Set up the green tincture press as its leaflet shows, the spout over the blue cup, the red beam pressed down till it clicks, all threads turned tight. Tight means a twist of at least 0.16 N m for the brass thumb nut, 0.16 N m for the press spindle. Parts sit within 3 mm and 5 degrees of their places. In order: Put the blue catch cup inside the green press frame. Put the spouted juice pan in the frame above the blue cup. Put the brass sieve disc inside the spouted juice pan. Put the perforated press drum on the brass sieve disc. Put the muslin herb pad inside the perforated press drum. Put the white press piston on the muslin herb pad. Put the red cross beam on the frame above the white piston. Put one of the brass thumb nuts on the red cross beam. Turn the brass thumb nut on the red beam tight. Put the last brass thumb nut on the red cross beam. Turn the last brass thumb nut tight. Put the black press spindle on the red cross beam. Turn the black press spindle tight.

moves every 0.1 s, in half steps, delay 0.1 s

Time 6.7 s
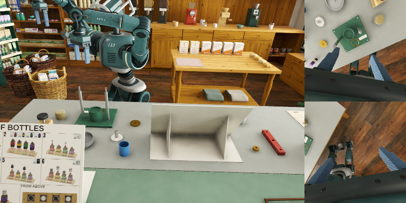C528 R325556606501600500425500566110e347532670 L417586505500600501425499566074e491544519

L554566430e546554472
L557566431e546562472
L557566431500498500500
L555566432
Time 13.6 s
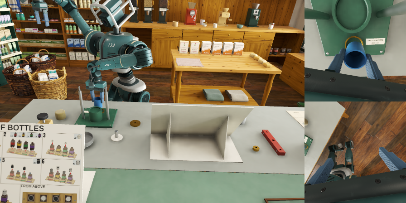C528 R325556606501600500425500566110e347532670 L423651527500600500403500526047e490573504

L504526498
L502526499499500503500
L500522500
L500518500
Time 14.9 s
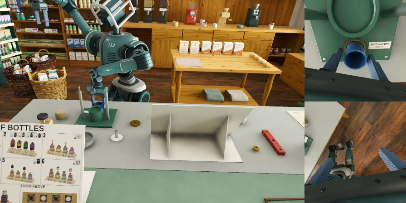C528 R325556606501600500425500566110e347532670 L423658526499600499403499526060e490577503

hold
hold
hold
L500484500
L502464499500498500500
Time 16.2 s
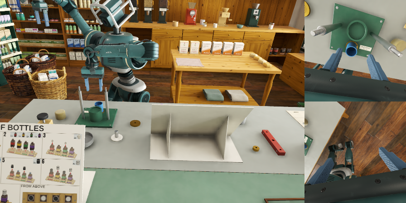C528 R325556606501600500425500566110e347532670 L422622511499600499401499490060e498565508

L492458403499466498500
L491474397500466500540
L492494396500466500540e475498495
L492512396500468500540e470502493
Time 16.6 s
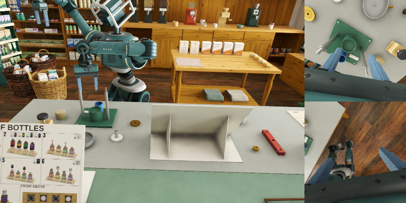C528 R325556606501600500425500566110e347532670 L421616490500600500406500465074e494564507

L492534405500468500536e466510490
L493552414498468501500
L493570425498468501500
L494586436497468499500
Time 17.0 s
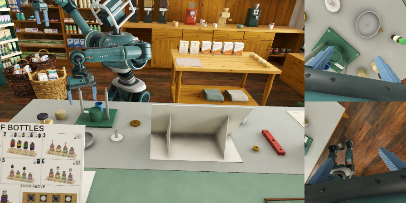C528 R325556606501600500425500566110e347532670 L420626471499600501417500444109e487568505

L495598446499468498500
L494602454500466500500e467538488
L494602458498466501500
L494596462498468501500
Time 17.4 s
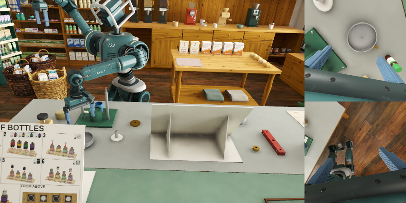C528 R325556606501600500425500566110e347532670 L419646460500600501434501425110e480576502

L496574470500476500500
L497548481500486500500
L498524492498494501500
hold
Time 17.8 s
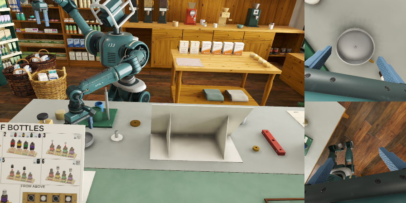C528 R325556606501600500425500566110e347532670 L419657456500600501444501417110e475583501

hold
hold
L502508499
L506518499
L506528499500502500500
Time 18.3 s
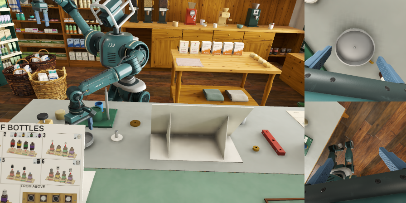C528 R325556606501600500425500566110e347532670 L419659456500600500444500417110e476583501

L502532499
L500528500
L500520500
L500510500
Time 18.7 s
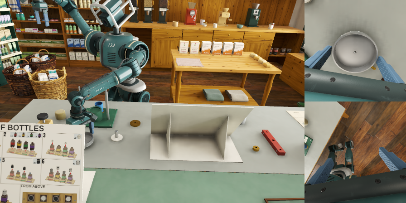C528 R325556606501600500425500566110e347532670 L420665456500600500443500418110e475586501

hold
hold
L500500500500500500460
L500502500501500502460
L500502500501500502460
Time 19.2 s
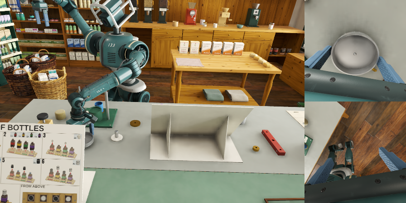C528 R325556606501600500425500566110e347532670 L420666456500600500443500418105e475587501

L500502500500500500460
L500502500500500500490
L500502500500500500490
L500502500500500500490
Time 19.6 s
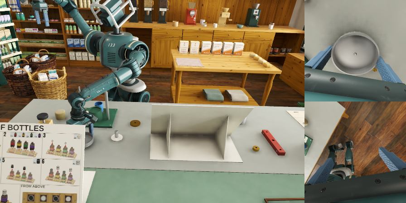C528 R325556606501600500425500566110e347532670 L420666456500600500443500418103e475587501

hold
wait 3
L500486500e501486502
L500466500500504500500e506476504
L499436498498516501500e513468504
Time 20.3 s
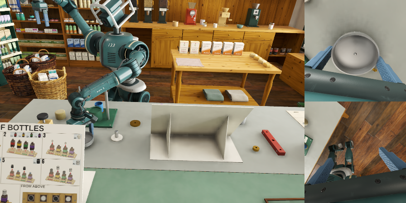C528 R325556606501600500425500566110e347532670 L420663456500600500442500418103e475585501

L501416502498530501500e515464504
L500406500500536500500e510460506
L500406500500538500500
L501408502500538500500
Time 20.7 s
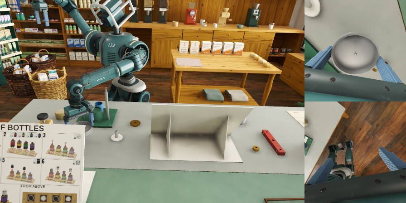C528 R325556606501600500425500566110e347532670 L420644456499600500424500435103e478577502

L501408502499538498500
L500406500499538498500
L501408502500538500500
L501408506500536500500e497464513
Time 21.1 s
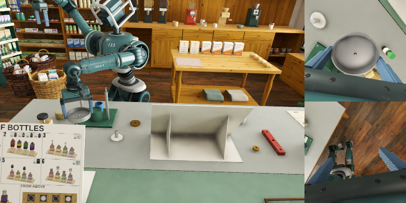C528 R325556606501600500425500566110e347532670 L420625456500600500409500459103e478571503

L503410514500536500500e497460513
L502416530499538498500
L503426546499538498500
L505442563500538500500
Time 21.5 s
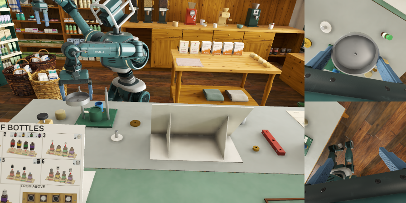C528 R325556606501600500425500566110e347532670 L420607462500600500401500486103e480563506

L507458575500536500500
L507474586500536500500
L507488590500538500500e543490510
L508496592502538499500e538492510
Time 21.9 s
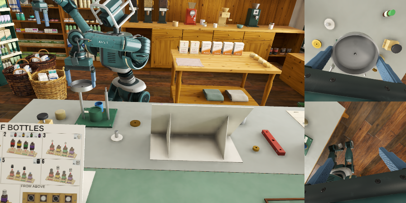C528 R325556606501600500425500566110e347532670 L421601479500600499401500514103e489560508

L508502592502538499500
L506508591502536499500
L507516589502536499500
L505528580502536499500
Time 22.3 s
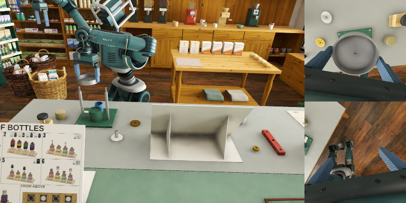C528 R325556606501600500425500566110e347532670 L423602499500600499409500541103e496561509

L504542570502536499500
L503560555502534499500e509516495
L502572539500534500500e508520494
L501582524500536500500e506528490
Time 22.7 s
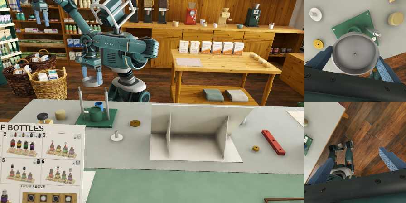C528 R325556606501600500425500566110e347532670 L423614511500600499423501564103e498564508

L500586513502538499500e501532488
L500586504502536499500e501532488
L501580502500534500500e499530489
L500560500500526500500e498524492
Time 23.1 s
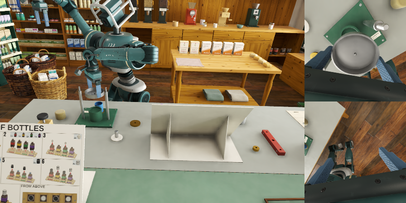C528 R325556606501600500425500566110e347532670 L423633513501600500443501582103e497571506

L500538500501518502500e498514496
L500518500
L500504500500502500500
hold
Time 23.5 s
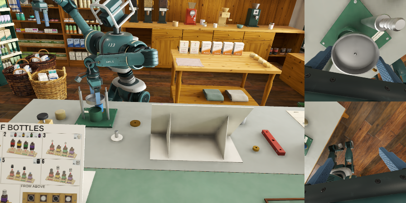C528 R325556606501600500425500566110e347532670 L423639512500600500450500586103e497573505

hold
hold
L500506487
L500514473
L501522466
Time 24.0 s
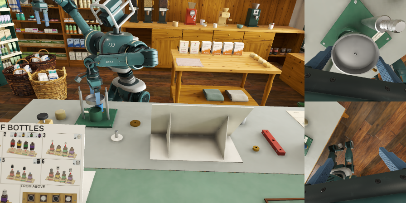C528 R325556606501600500425500566110e347532670 L423640511500600500450500587103e497574505

L500524469502498499500
L499526480
L499528494
L500522500
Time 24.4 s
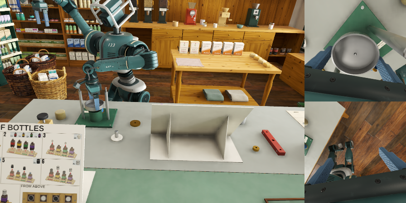C528 R325556606501600500425500566110e347532670 L423645505501600501449500586103e496577504

L499514503
L501506502
hold
hold
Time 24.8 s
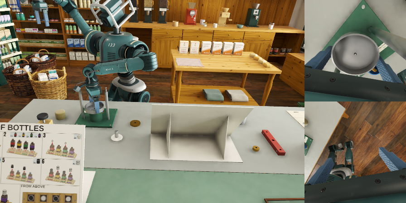C528 R325556606501600500425500566110e347532670 L423648505501600501449500586103e496578504

L500500500500500500510
hold
hold
hold
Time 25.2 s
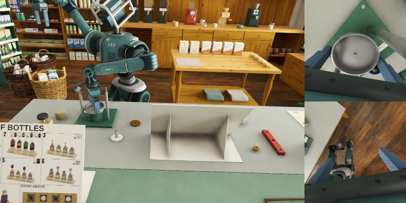C528 R325556606501600500425500566110e347532670 L423648505501600501449500586110e496578504

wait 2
L500484500
L500466500
L500444504499498498500
L501434511499494498472e506470508
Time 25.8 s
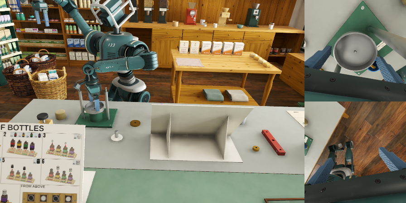C528 R325556606501600500425500566110e347532670 L423642506501600501449500586110e497576504

L501448524500494500500
L504476543500494500500
L507498568500492500500
L508510588500490500500
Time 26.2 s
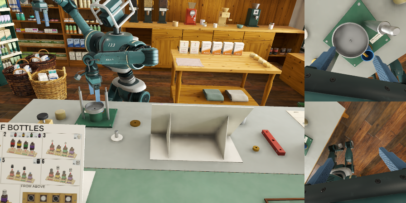C528 R325556606501600500425500566110e347532670 L424635515501600500444500583082e498572506

L508516597500488500500
L507518593500488500500
L505514572500492500500e475484499
L504508547500496500500
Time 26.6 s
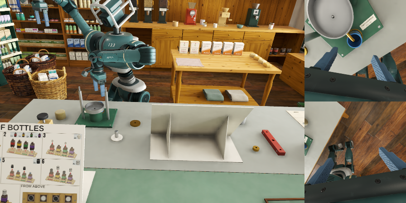C528 R325556606501600500425500566110e347532670 L425638534500600499438501578082e493570505

L503504523
hold
hold
hold
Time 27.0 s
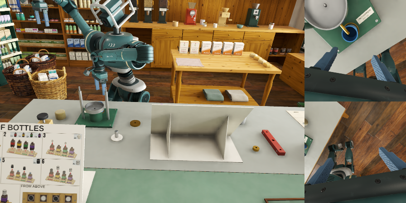C528 R325556606501600500425500566110e347532670 L425638537500600499437501578082e492569505

L500500500502498499500 B500500501
B500503508
L499500498500500500500 B501507521
L501500497 B502513537
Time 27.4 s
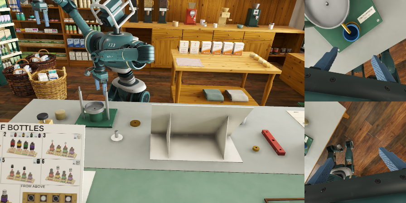C528 R326556602501600500423500564110e347532667 L428638535501600500435501576082e496569506

B503517550
B504521561
B504523568
B504525572
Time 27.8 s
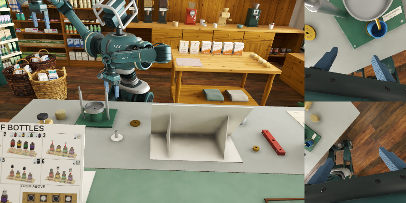C528 R338556575501600501413500550110e347532643 L450638527501600500423501563082e521569510

B503525573
B503524570
B503521563
B503517552
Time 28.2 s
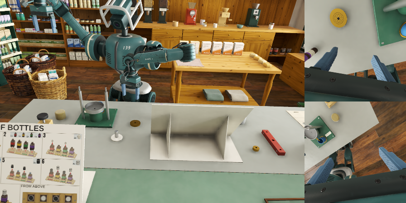C528 R358556547500600501405500531110e353532615 L477638523500600500411500546082e551569521

B502513540
B502509526
hold
hold
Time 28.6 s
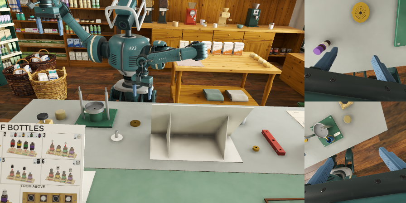C528 R368556536500600501403500523110e357532604 L489638523500600500408500538082e562569527

hold
hold
hold
hold
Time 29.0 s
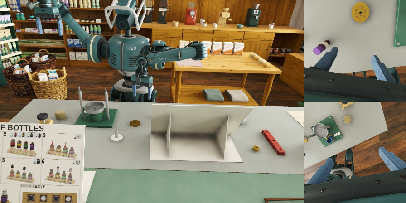C528 R367556537500600501403500523110e356532604 L488638523501600500408501539082e561569526

hold
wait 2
L498508492
L493520481
L486538464
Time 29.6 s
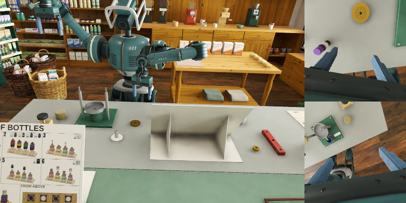C528 R367556537500600501403500523110e356532604 L488639522501600500408501539082e560570525

L482552451
L477562442
L476564438499498503500
L477562440e464526473
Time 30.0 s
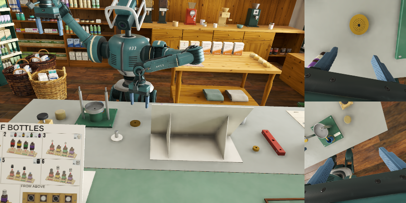C528 R367556537500600501403500523110e356532604 L484651511501600501408501538082e554576519

L479558446e463520476
L484542459e473518482
L489526474
L495512487
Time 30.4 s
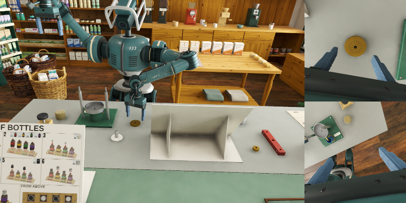C528 R367556537500600501403500523110e356532604 L480662501500600500407500538082e548580515

hold
hold
hold
L500510500
L501522502
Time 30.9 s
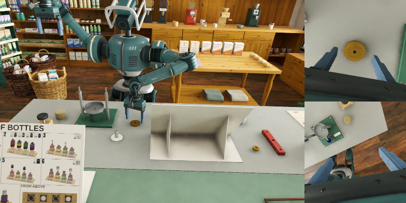C528 R367556537500600501403500523110e356532604 L480663500500600500407500538082e548580515

L503528501
L503526501500500500460
L501516502500500500460
L498506501500500500460
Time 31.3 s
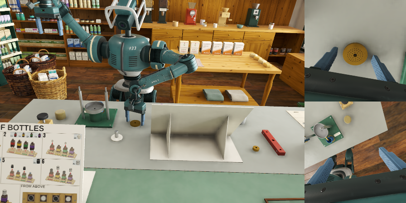C528 R367556537500600501403500523110e356532604 L480669500500600500407500538076e547583514

L500502500500500500460
L500500500500500500460
L500500500500500500490
L500500500500500500490
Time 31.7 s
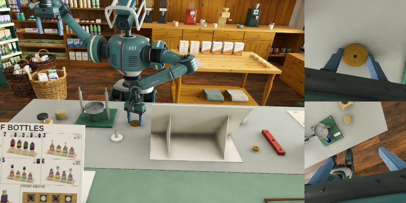C528 R367556537500600501403500523110e356532604 L480669500500600500407500538058e547583514

L500500500500500500490
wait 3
L500482500
L497462499
L481438494500494500500
L461424489500488500500e473460496
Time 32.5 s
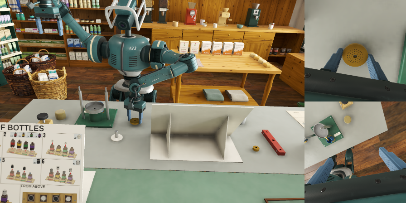C528 R367556537500600501403500523110e356532604 L479661499500600500407500536058e547580515

L436422481500486500500e447456489
L418430474500486500500
L410440472500484500500
L406444469500484500500
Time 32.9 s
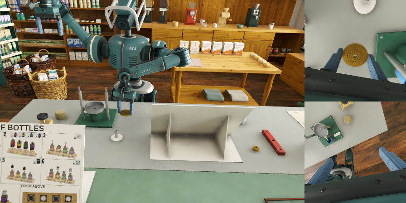C528 R367556537500600501403500523110e356532604 L462646494500600500403500526058e533573512

L404448470500486500500
L404450474498486501500
L407454484498486501500e412482504
L413460497498488501500e415482509
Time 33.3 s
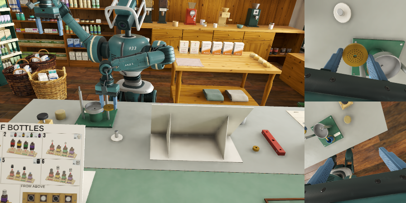C528 R367556537500600501403500523110e356532604 L442636489500600500401500515058e513570510

L422474519498488501500e427488510
L432488539500488500500e443494511
L445502559500488500500e456494511
L456512574500488500500e467494510
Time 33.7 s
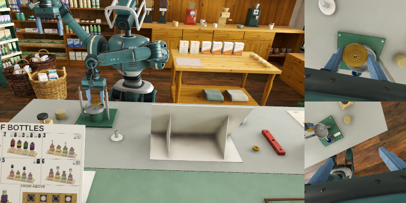C528 R367556537500600501403500523110e356532604 L427632496500600500400500506058e499568513

L473516565500490500500e481494507
L485514546501494502500e488496504
L494508523
hold
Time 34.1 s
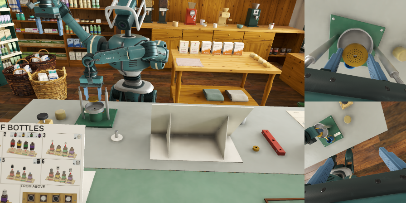C528 R367556537500600501403500523110e356532604 L423635507500600500400500501058e496567514

hold
hold
L502510495
L503522492
L502532490
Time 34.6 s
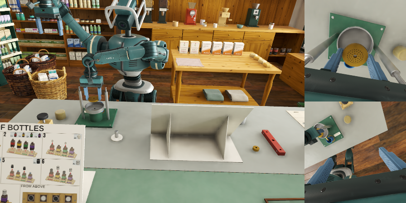C528 R367556537500600501403500523110e356532604 L423637506500600500400500501058e496568513

L502536490
L501536493
L501530497
L500524500
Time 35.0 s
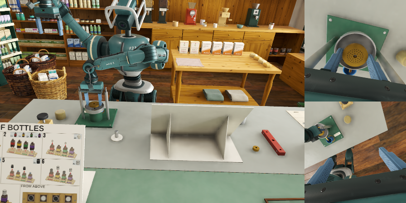C528 R367556537500600501403500523110e356532604 L423644505500600500400500501058e496572512

L500522500
L500516500
L500512500
hold
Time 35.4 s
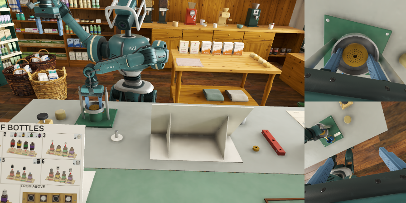C528 R367556537500600501403500523110e356532604 L423648505500600500400500501058e495574512

hold
hold
L500502500500500500510
L500500500500500500509
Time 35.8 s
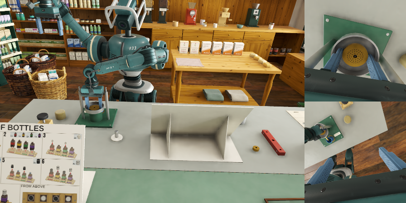C528 R367556537500600501403500523110e356532604 L423649505500600500400500501062e495574512

hold
hold
hold
hold
L500484500
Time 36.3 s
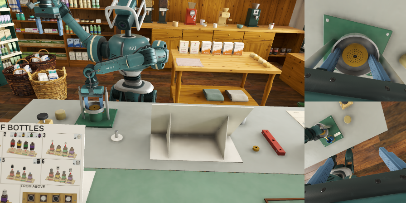C528 R367556537500600501403500523110e356532604 L423649505500600500400500501067e495574512

L500466500
L501446502e505466509
L501432502
L504424512
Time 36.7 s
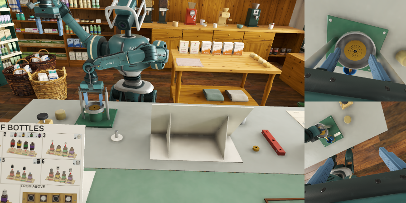C528 R367556537500600501403500523110e356532604 L423638505500600500400500501067e496568513

L505428524
L514450549
L524474569500498500527e522466509
L539492568e534472505
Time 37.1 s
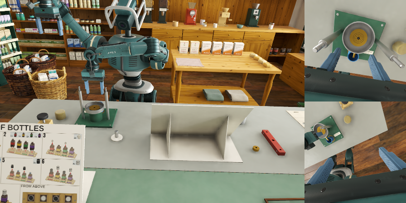C528 R367556537500600501403500523110e356532604 L426627514499600500400499501071e500561515

L557502552e547480501
L580508534e571488498
L598510520
L607510509
